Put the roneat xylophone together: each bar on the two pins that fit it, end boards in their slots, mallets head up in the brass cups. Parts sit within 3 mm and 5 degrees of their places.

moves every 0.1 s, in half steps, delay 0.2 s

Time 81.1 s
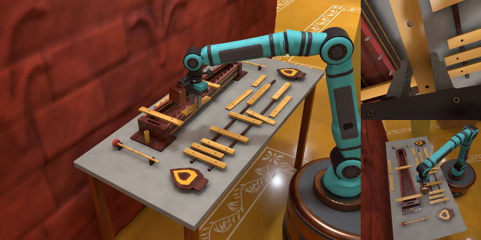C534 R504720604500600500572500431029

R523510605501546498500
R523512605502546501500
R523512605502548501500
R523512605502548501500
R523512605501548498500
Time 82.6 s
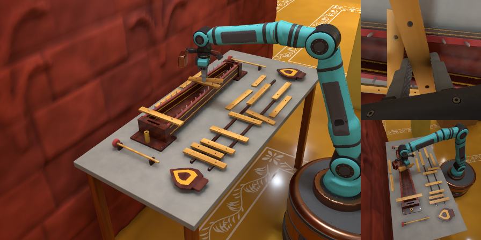C534 R518725673500600499472499404029

R520520581503538500500
R514518557500528500500
R508508531
hold
hold
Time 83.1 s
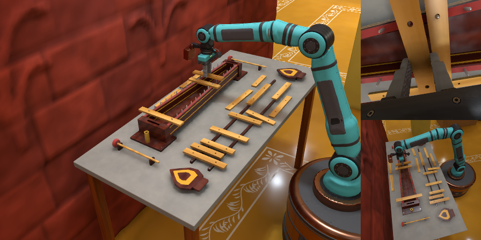C534 R522730693500600499443500418029

hold
hold
hold
R503498497
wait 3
R503504497
R503514497
R503522497
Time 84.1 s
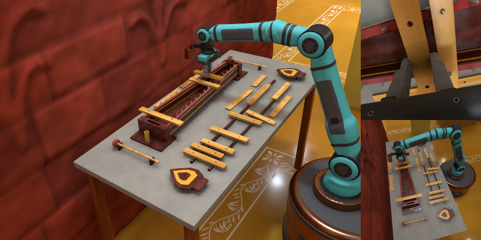C534 R523731695500600499442500419029

R500524497
R500524497
R501522498
R503514497
hold
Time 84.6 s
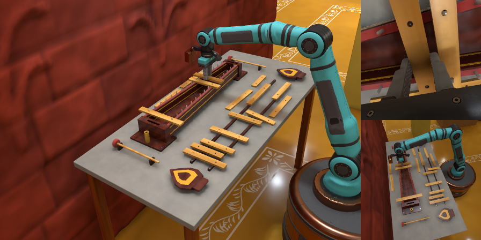C534 R523735694500600499442500419029

R503498497
hold
hold
R501498498502500501510
R503498500502500501505
hold
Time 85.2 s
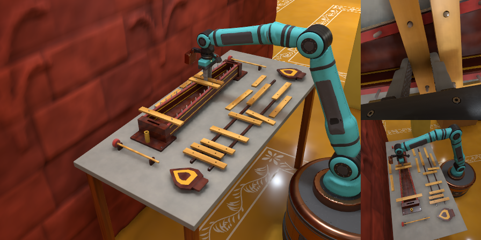C534 R523738694500600499442500419029

hold
R504480498500502500500
R507450498500504500500
R519432493500512500500
R537434487500524500500
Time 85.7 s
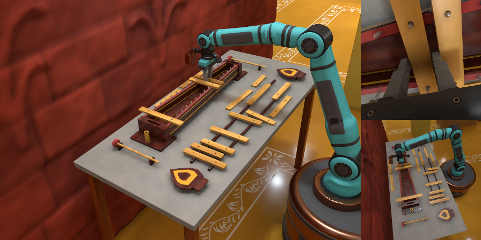C534 R523737694500600500441500419034

R554456483500536500500
R565474480500544500500
R568494479500548500503
R571504479500548500500
R571512479500548500500
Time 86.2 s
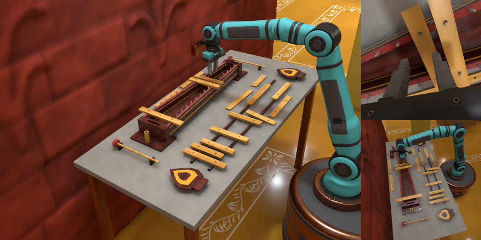C534 R531726692500600500427500432034

R572516478501548498500
R572518478501548498503
R572522478501546498500
R571524479500546500500
R571524479500546500500
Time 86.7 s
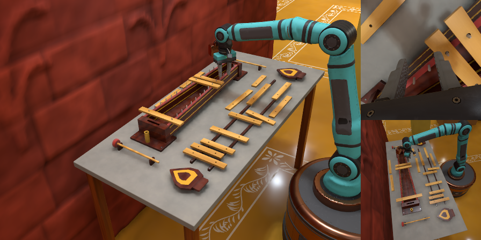C534 R546729688500600500407500463040

R571524479500548500500
R571524479500548500500
R571524479500548500500
R571524479500548500500
R571524479498546499500
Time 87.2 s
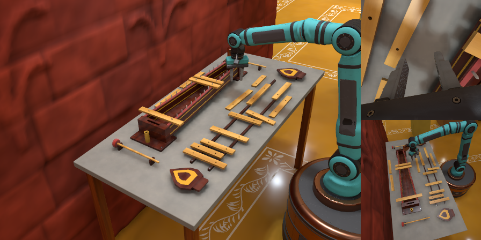C534 R562735684500600500400500499040

R571524476500546497500
R571524479501546498500
R571524479501548498500
R565522480500544500500
R557520483500538500500
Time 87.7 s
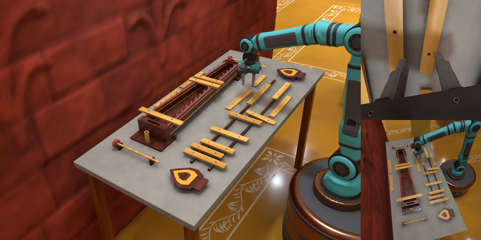C534 R577741679500600500406500535040

R540514487500526500500
hold
hold
hold
R511510509
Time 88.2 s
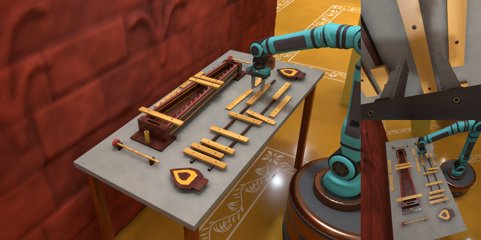C534 R588746676500600500418500558040

R518524518500502500500
R524538524
R520542520
R514540512
R508534507
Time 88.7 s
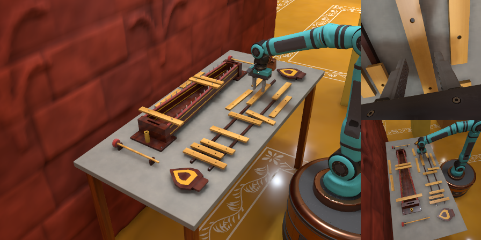C534 R590750679500600500419500558040

R504520501
R501508498
hold
hold
R501498498500500500460
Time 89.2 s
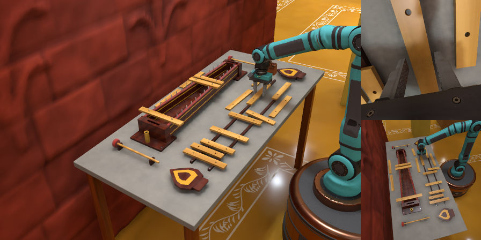C534 R592756681500600500419500558040

hold
hold
hold
R498480496
R492448493500496500500
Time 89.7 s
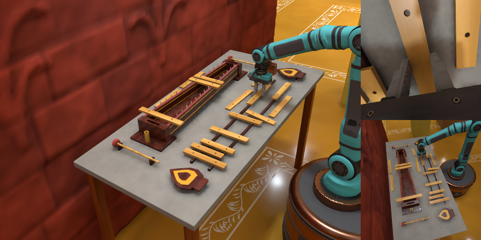C534 R592756681500600500419500558029

R472418484500490500500
R444406470500478500500
R416414454500470500500
R396428443500462500500
R388444438500458500500
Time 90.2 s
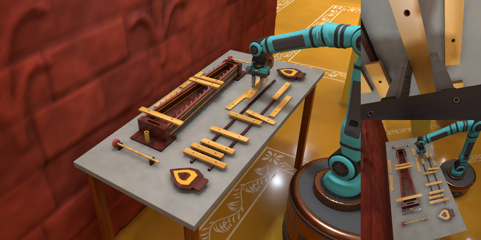C534 R585744678500600500414500552029

R382456438499456502500
R380466437499456502500
R379472435499456502500
R377476434499454502500
R376480433499454502500
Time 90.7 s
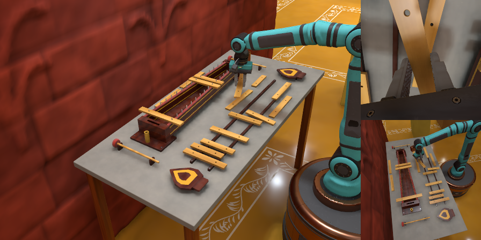C534 R560733665501600500403501522029

R376482433499454502500
R376482433499456502500
R377482434499456502500
R376482436499454502500
R376484436499454502500
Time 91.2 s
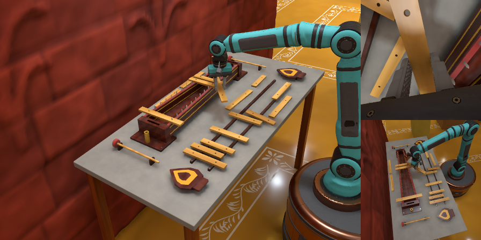C534 R533729650501600500401501488029

R376484436499454502500
R377484434499456502500
R376484433499454502500
R376488433499454502500
R375492434499454502500
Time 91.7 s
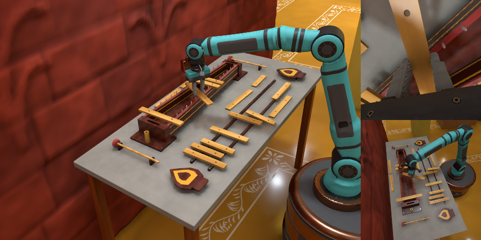C534 R506725636501600500411501455029

R376498436499456502500
R376506436499456502500
R389520442499460502500
R413536454499468502500
R445536469499478502500
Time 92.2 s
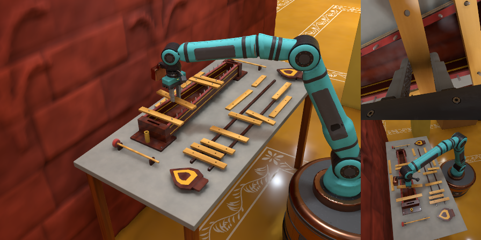C534 R478725622501600500432501427029

R473524485
hold
hold
hold
hold
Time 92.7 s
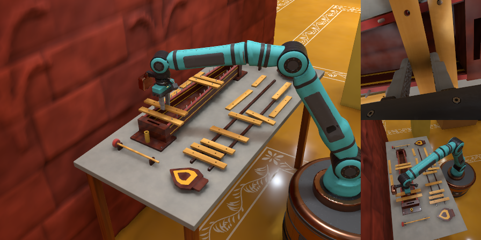C534 R468730617500600500442500419029

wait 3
R502506501
R502514501
R502522501
R503524500
R503524500
R503524500
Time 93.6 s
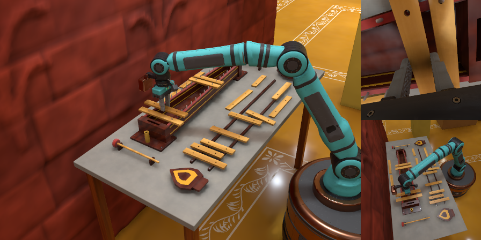C534 R468733617500600500442500419029

hold
R503506500502500501500
hold
hold
hold
R503500500500500500510
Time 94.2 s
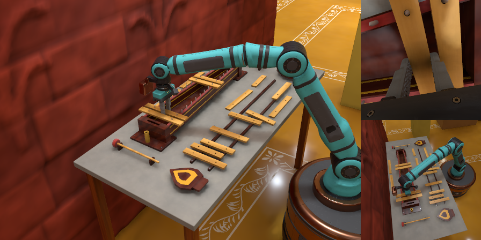C534 R468737617500600500441500419029

R503500500500500500504
hold
hold
R503478500
R504448501
R516418509502494501500
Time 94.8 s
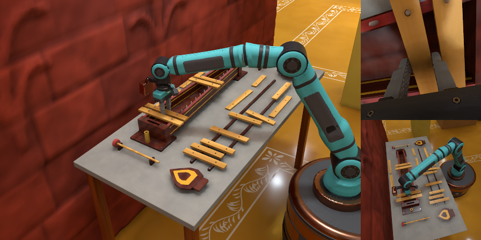C534 R469738617500600499441500419033

R538402520502484501500
R564410536500472500503
R586430550500462500500
R598458561500458500500
R604480563500456500500
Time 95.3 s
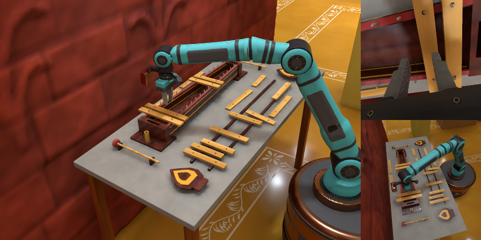C534 R474723620500600500448500415034

R607496563500456500500
R605506562500454500500
R605512562501454498504
R604516563501454498500
R605522562501456498500
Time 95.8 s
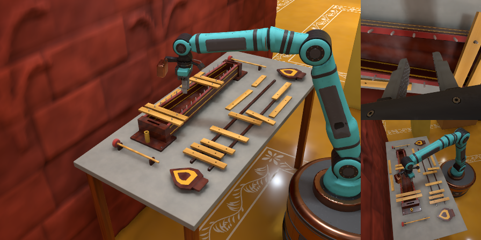C534 R496718634500600499479499402036

R605524562500456500500
R605524562500456500500
R604524560500456500500
R604524560501456498500
R605526562501454498500
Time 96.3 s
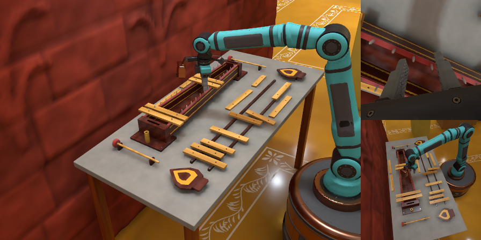C534 R519724648500600499514499401040

R605526562503454500500
R605530562502454501500
R604532560500456500500
R604538563501456498500
R603546562501456498500
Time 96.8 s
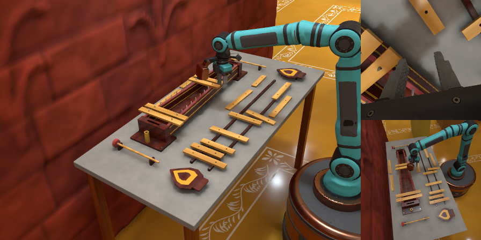C534 R541730662499600500547500412040

R599556559501458498500
R585564549501464498500
R562568535501474498500
R538556520501484498500
hold
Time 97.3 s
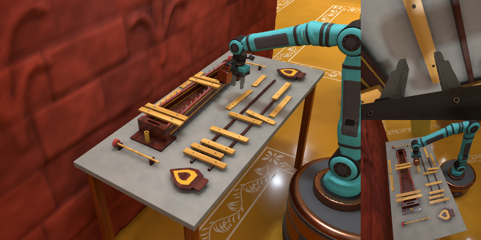C534 R563741676500600500573500432040

R507508501
hold
hold
hold
R494512489
R486526480
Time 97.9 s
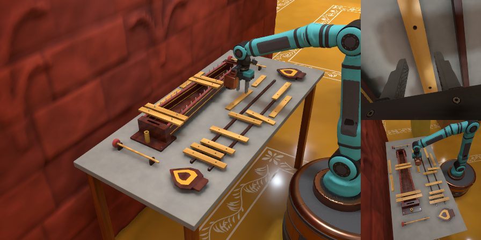C534 R568749678501600500578500437040

R481540473
R481542476
R489540482500500503500
R497532492
R501518496
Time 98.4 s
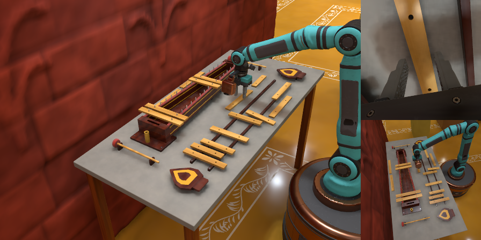C534 R564756675501600500578500437040

hold
R501500498
hold
R501498498500500500460
hold
hold
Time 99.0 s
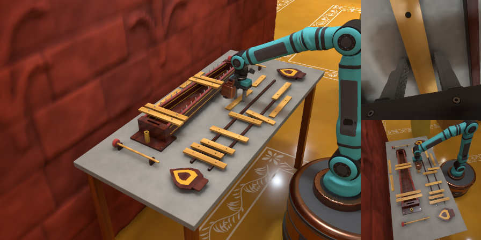C534 R564760674500600500578500437040

hold
R501480498
R500450497500502500500
R492414493500504500500
R482388487500510500500
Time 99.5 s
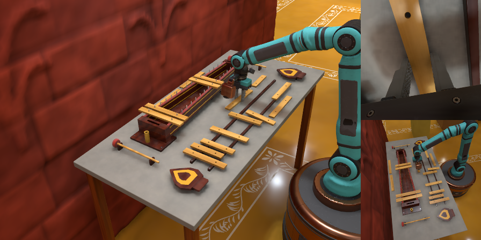C534 R564758674500600500578500437029

R463382479500518500500
R445388469500528500500
R427408459500536500500
R416428454500540500500
R410448449500544500500
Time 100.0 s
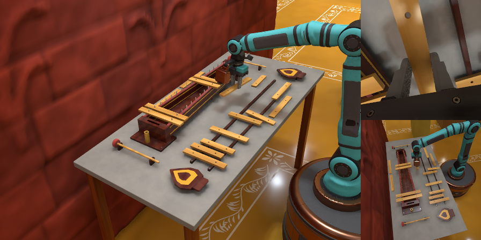C534 R557736670500600500569500428029

R408464447500544500500
R408478447499544502500
R408488447499544502500
R408494447499544502500
R408498447500546500500
